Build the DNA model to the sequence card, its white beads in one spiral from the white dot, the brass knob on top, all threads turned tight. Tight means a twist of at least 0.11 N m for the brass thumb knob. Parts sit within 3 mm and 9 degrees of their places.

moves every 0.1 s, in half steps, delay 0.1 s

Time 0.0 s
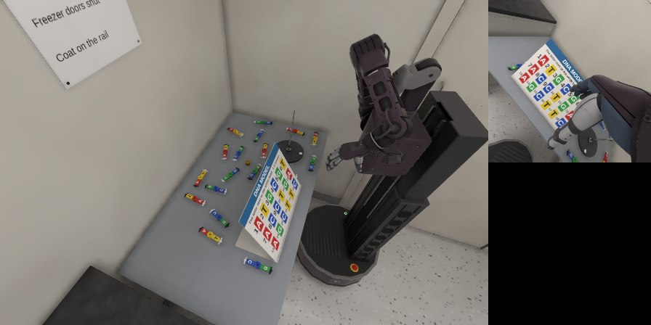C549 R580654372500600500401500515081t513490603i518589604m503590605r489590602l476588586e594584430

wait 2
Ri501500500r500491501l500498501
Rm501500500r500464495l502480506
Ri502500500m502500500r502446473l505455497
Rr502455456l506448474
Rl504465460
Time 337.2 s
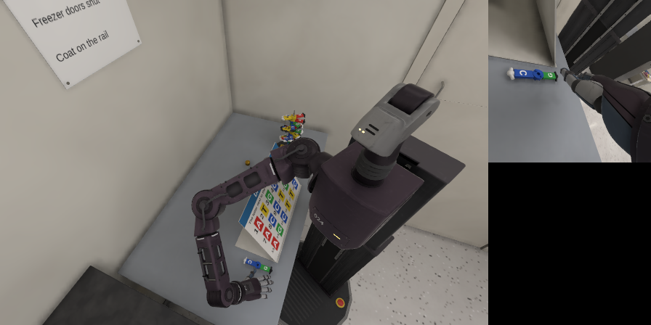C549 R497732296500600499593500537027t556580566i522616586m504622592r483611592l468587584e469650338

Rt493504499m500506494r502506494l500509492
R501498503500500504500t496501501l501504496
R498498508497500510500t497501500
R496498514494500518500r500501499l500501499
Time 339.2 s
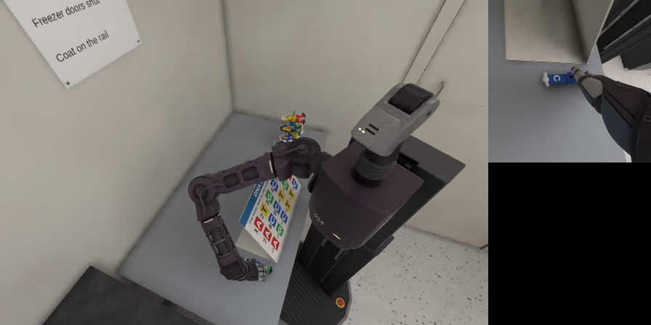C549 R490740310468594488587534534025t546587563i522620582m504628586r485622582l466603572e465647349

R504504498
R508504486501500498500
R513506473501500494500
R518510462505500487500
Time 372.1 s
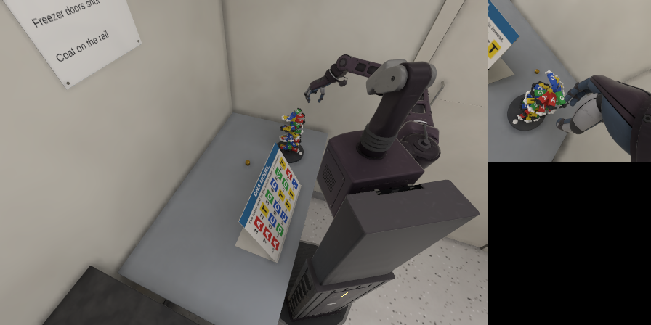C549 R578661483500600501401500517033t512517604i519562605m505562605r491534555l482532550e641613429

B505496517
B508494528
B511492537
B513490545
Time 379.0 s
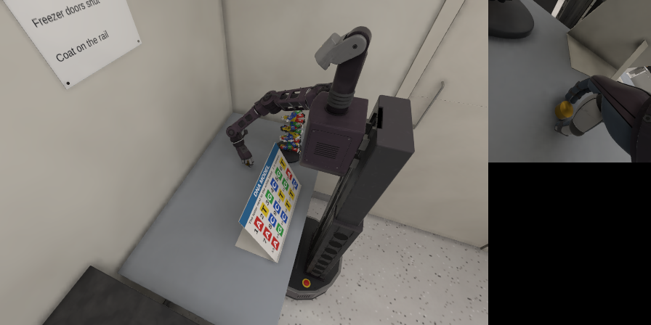C549 R495745461500600500560500420044t512511605i519568605m505567605r491534555l482532550e528659477

hold
Rt500506500i500495500m500495500
hold
Rt500506500i500495500
Rt500505500i500495500m500495500
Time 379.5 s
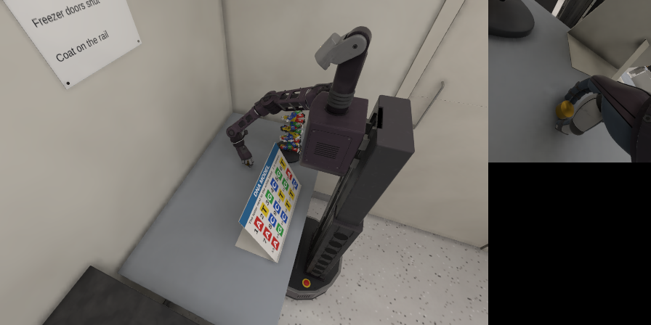C549 R495745461500600500560500420037t512515605i519565605m505564605r491534555l482532550e528659477

Rt500504500i500495500
Rt500504500i500495500m500496500
Rt500504500i500494500m500496500
Rt500504500i500494500m500496500
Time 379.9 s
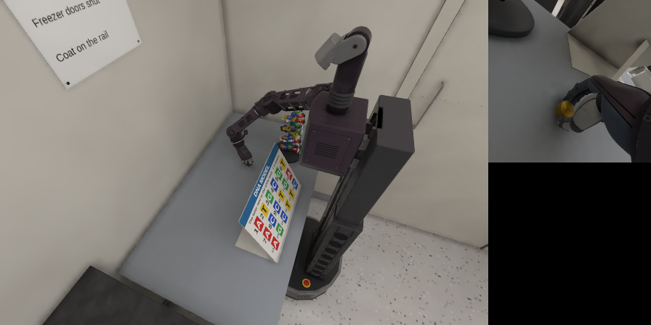C549 R495745461500600500560500420027t512520605i519559606m505559605r491534555l482532550e528659477

Rt500500499i500499500m500496500
Rm500495500
Rt500503499i500497499m501500500
Rt501511499i500493499m500498499r500500499
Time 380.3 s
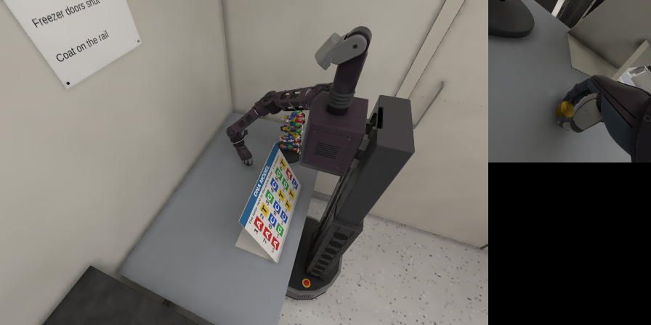C549 R495745461500600500560500420024t512520604i520557606m505555605r491534555l482532550e528659477

Rt501516497i499491498m500496498r500500497l501500498
hold
R502498499i499491498m500494498
Rr500500498l501500498
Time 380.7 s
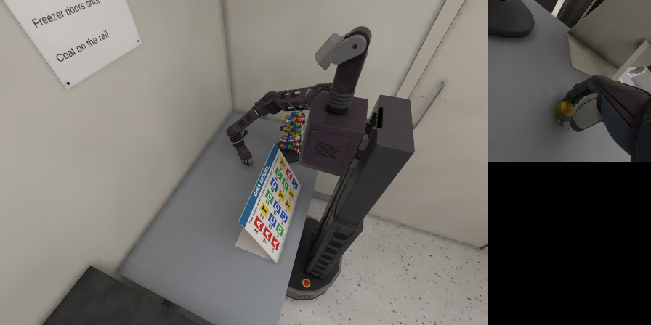C549 R495745461500600500560500420021t512522605i520556606m505555605r491534553l482532548e528659477

R502484499t502514497r500500498e499482510
R501462497r500500498l500500498
R498432492
R495408482t503514496r500500498l500500498
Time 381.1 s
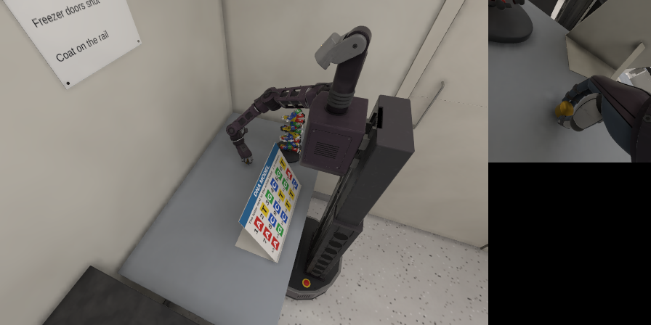C549 R495740461500600500560500420021t512522605i521555606m505555605r492534551l483532546e528655479

R489392472502498499500t503515496i498491497l500501498
R485388460502496499500t503517495i498490497m500494498r500501498e495428523
R481390453500494500500t502518494i498489496m499493497r500501498e477420508
R479392450t502519494i498488496l500501499e472422499
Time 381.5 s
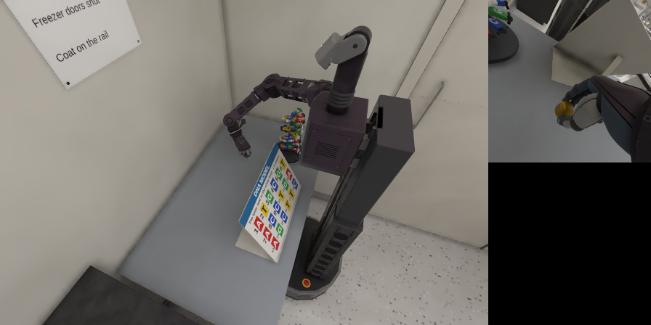C549 R492719455499600501562501421020t513522605i520555606m505555605r492534549l482533544e529642486

R479396448499496498500r500501499e476430493
R479396445499494498500r500501499e474432487
R479396445499494498500e474432482
R479396445500494500500e478438480
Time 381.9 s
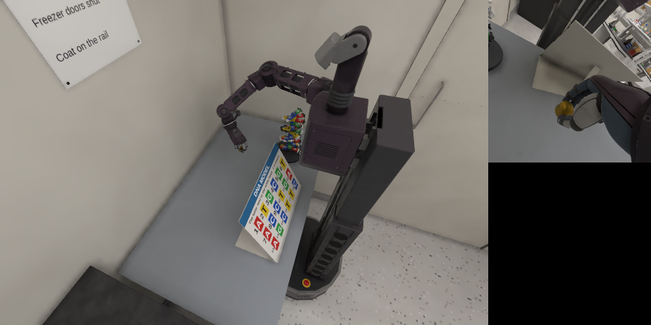C549 R488698445500600501564501424020t513523605i520555606m504554605r492535547l482534543e525627486

R480406451500496500500e480450479
R485424460500496500500e486460483
R489448472e491472487
R496474484e493488492
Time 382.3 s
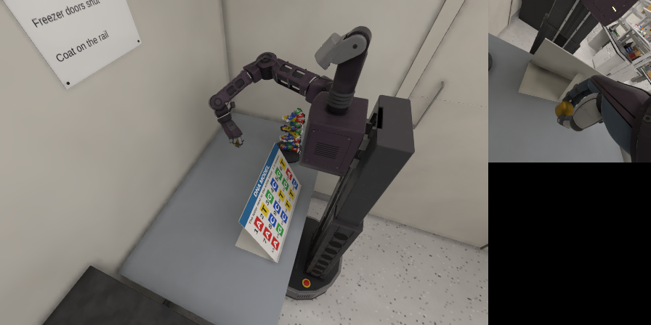C549 R484681436499600501567501426020t513523605i520555606m504554605r492536547l482534543e521616482

Re499496498
hold
hold
R501500497
hold
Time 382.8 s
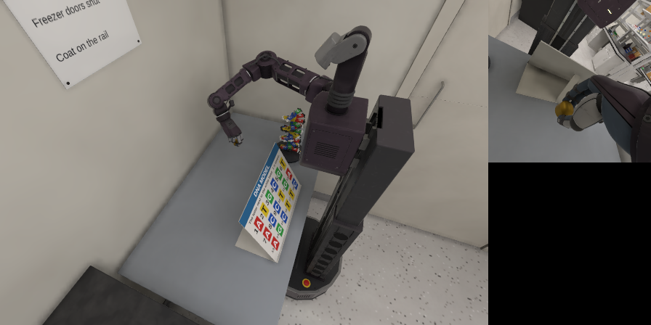C549 R484679435499600501567501425020t513523605i520555606m504554605r492536547l482534543e520614481

R501496497
R501482497e500484500
R501464497e500466500
R501450497t501518494m501494498l500501500e500454500
R503444496e501452502
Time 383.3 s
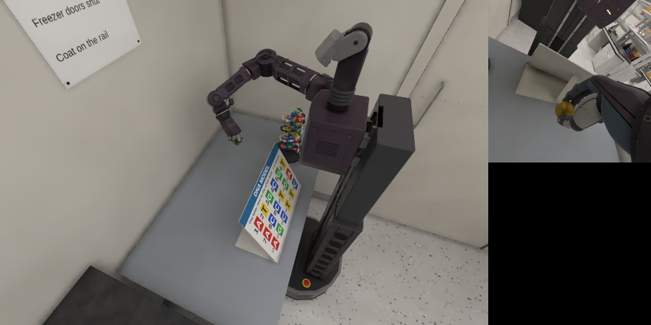C549 R484675435499600501567501425020t513523605i520555606m504554605r492536547l482534543e520609481

R503444496e501450502
R501448497e500450500
R501452497e499452498
R501460497e500460500
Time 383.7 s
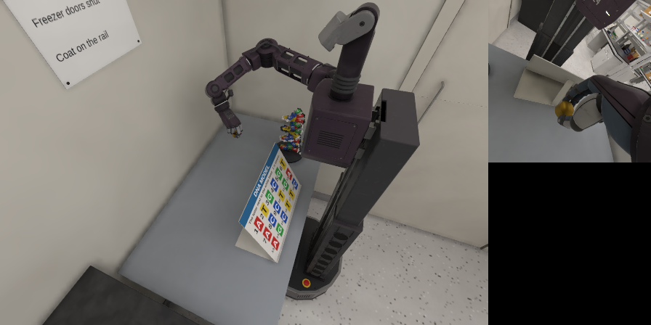C549 R484665435499600501567501425020t513523604i520555606m506555605r492536547l482535543e520601481

R501472497e497468499
R502484499e497478499
hold
hold
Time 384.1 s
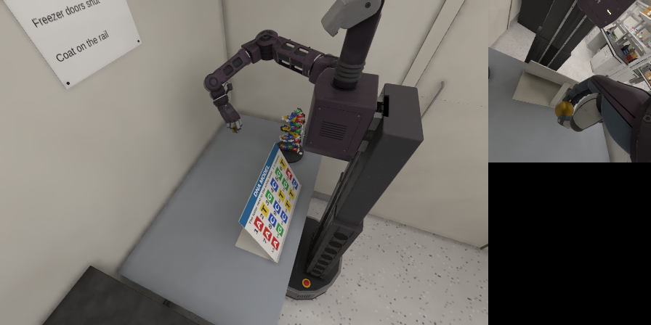C549 R484659435499600501567501426020t513523604i520555606m506555605r492536547l482535543e520594481

hold
hold
hold
B500500497
B499500489
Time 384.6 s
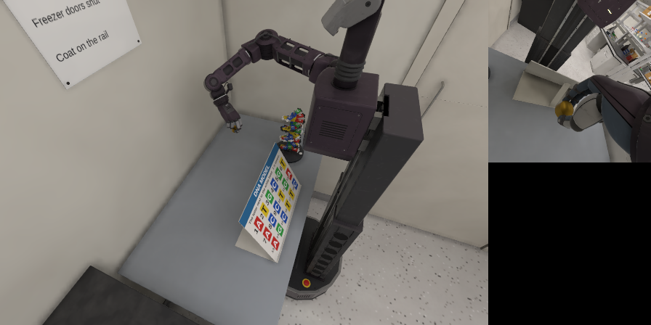C549 R484659435499600501567501426020t513523604i520555606m506555605r492536547l482535543e520594481

B498500477
B497499465
B496499454
B494499446
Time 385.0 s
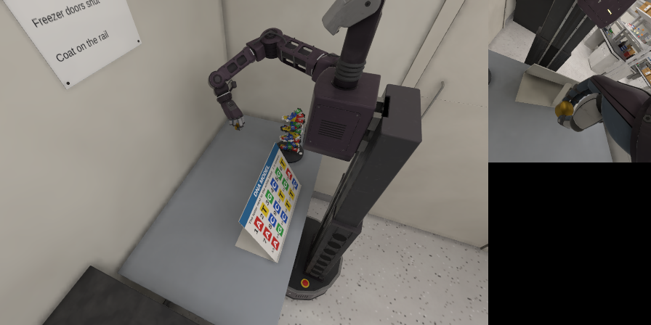C549 R488659441500600501562501421020t513523604i520555606m506555605r492536547l482535543e527594484

B494499437
R501498494 B493499430
B493499426
B493499422
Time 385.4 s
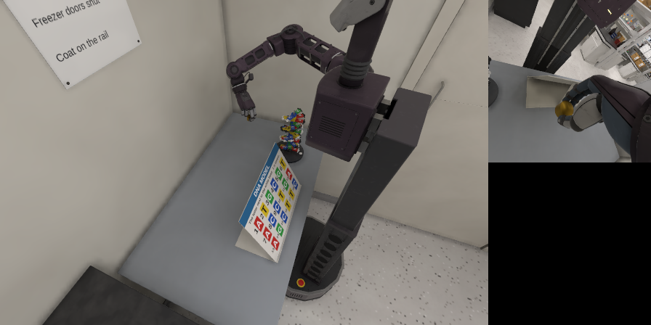C549 R502659455500600501547501412020t513523604i520555606m506555605r492536547l482535543e548594491

B493499422
B493498421
B493498423
B493499428
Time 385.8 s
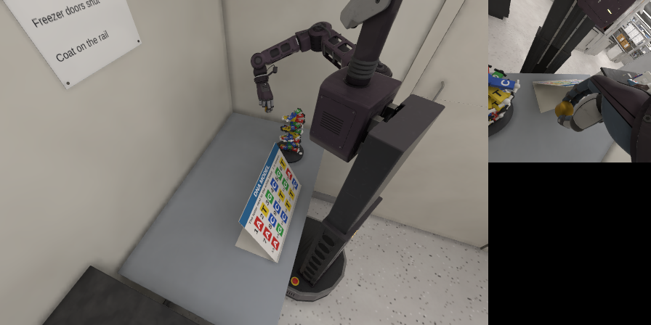C549 R527659471500600501522501402020t513523604i520555606m506555605r492536547l482535543e584594493

Rt503518495i498487496 B493499432
B494499441
B495499449
B496500458
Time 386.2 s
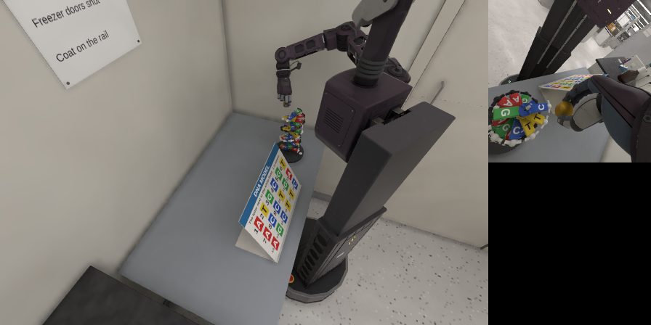C549 R546659478500600501504501400020t513522605i521555606m506554605r492536547l482535543e602594490

B497500469
B498500481
hold
hold
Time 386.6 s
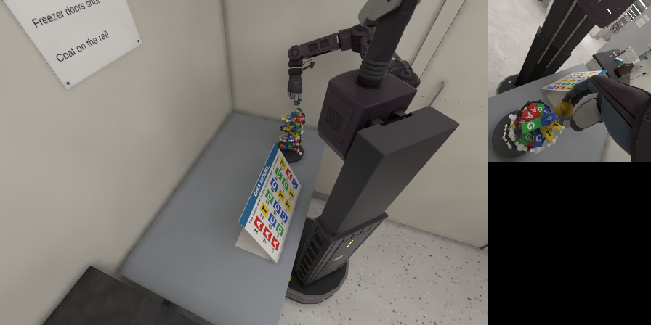C549 R556659480500600501495501400020t513522605i521555606m506554605r492536547l482535543e614594487

hold
R498514499 B500500500
R496526499
R496534499
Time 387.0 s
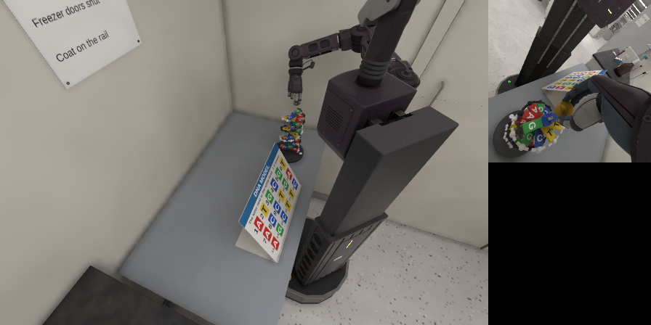C549 R556660480500600501494501400020t513522605i521555606m506554605r492536547l482535543e614595487

R496534501
R496522501
hold
hold
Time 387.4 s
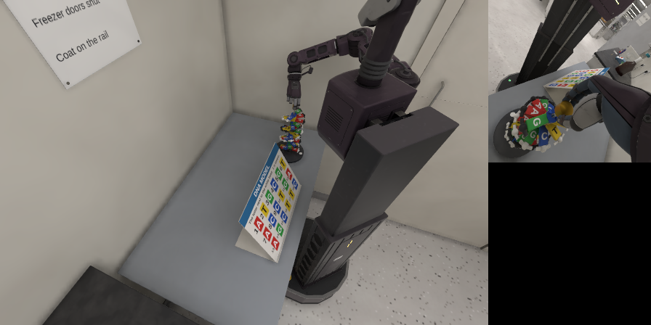C549 R556667481500600501494501400020t513522605i521555606m506554605r492536547l482535543e612599487

hold
hold
R499502498
R497508497
R497512497
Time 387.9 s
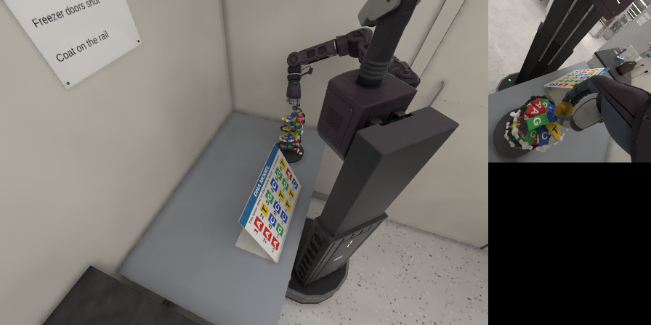C549 R555667481500600501494501400020t513522605i521555606m506554605r492536547l482535543e612599487

R499512498
R499510498
R499510496
R499510496
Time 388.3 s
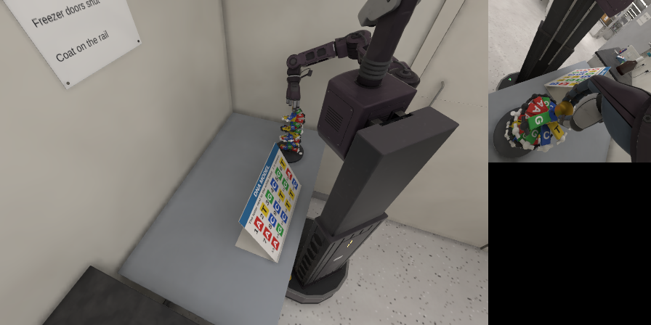C549 R555670481500600501494501400020t513522605i521555606m506554605r492536547l482535543e612601487

R499510498
R499508498e496500501
Re498498499
R501502498
